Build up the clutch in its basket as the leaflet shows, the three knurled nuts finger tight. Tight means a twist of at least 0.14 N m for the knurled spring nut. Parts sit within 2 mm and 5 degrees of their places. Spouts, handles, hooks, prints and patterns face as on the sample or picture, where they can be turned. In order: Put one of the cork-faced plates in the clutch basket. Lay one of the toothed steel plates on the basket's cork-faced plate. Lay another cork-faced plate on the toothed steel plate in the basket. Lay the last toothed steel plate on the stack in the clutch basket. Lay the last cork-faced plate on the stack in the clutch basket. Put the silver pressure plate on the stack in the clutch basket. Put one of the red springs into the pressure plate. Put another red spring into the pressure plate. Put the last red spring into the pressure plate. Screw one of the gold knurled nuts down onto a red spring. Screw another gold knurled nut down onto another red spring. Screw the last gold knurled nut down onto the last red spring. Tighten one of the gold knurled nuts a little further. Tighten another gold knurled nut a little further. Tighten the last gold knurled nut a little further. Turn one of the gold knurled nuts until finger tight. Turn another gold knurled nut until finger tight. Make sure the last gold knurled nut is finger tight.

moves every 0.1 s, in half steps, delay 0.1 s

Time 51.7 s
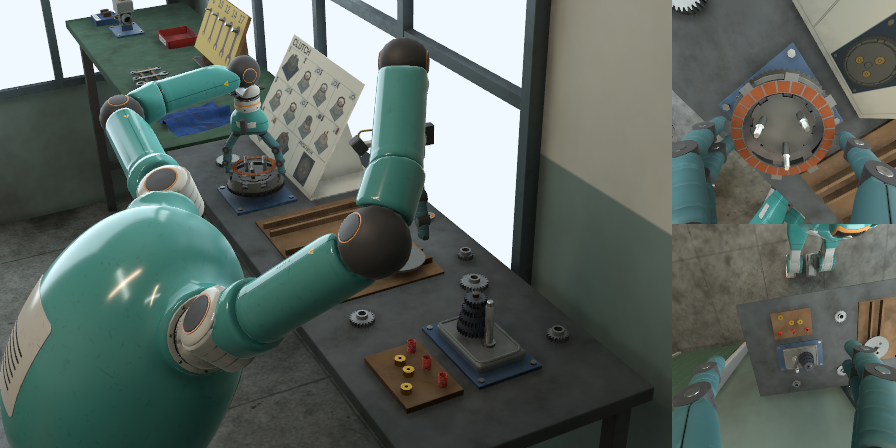C529 R520674587500600500468500595126t500425646i512574647m488574647e507652523 L441744775502600500597498475117t500569646i512431646m488440649e379693733

Lt500504500i500497500m500491499
hold
Lm500496499
Li500501501m500497499
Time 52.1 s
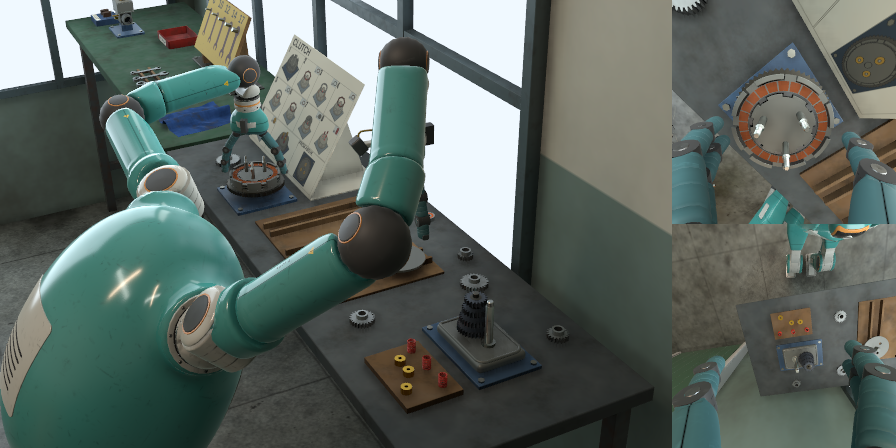C529 R520674587500600500468500595126t500425646i512574647m488574647e507652523 L441744775502600500597498475126t500574646i512427647m488429647e379693733

hold
Lm500499499
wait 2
L500492500t500492500i500508500m500507500
L501478498t500488500i500511500m500512500
L506460494t500489500i500510500m500511500
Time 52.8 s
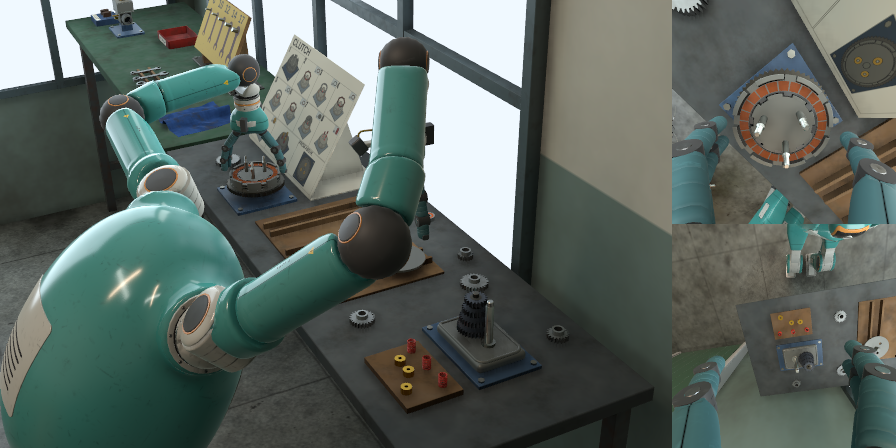C529 R520674587500600500468500595126t500425646i512574647m488574647e507652523 L441743775502600500597498475119t500569646i512433647m488433647e379693733

L512446488t500492499i500510499m500511499
L529452470t500494500i500510500m500511500e517498507
L546464453t500495500i500510500m500511500e520500509
L557482443t500494500i500511500m500512500
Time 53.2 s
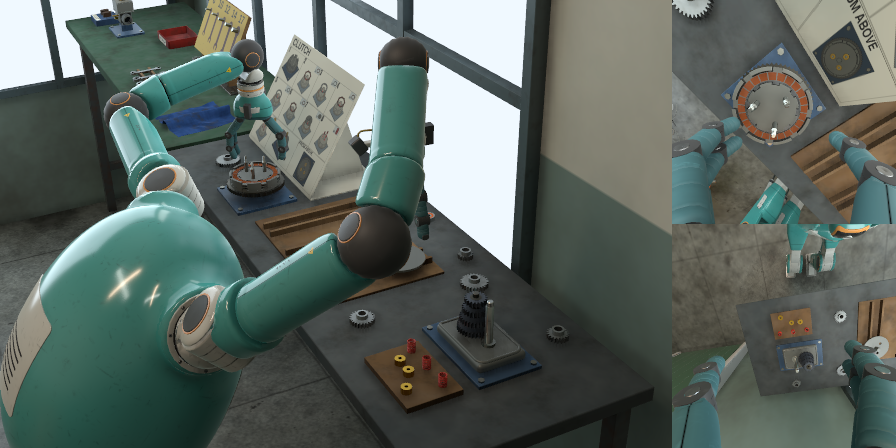C529 R520674587500600500468500595126t500425646i512574647m488574647e507652523 L446732770502600500597498475095t500558646i512446647m488447647e381692734

L559496439t500493500i500511500m500512500
L560500437t500492500i500511500m500512500
L560500437t500491500i500511500m500512500
L560500437t500491500i500512500m500512500
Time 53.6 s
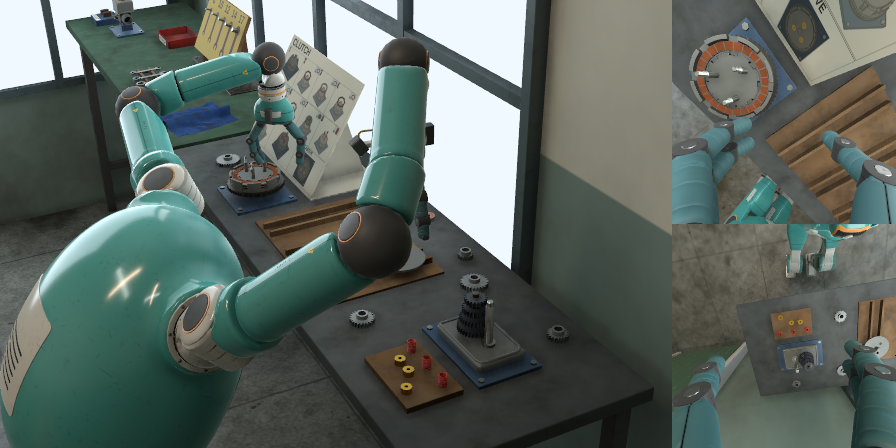C529 R520674587500600500468500595126t500425646i512574647m488574647e507651523 L459731757501600500597499475073t500550646i512458647m488461647e387690736

L560500437t500491500i500512500m500512500
L561500438t500492500i500512500m500512500
L561500438t500489500i500513500m500512500
L560500437t500488500i500512500m500505500
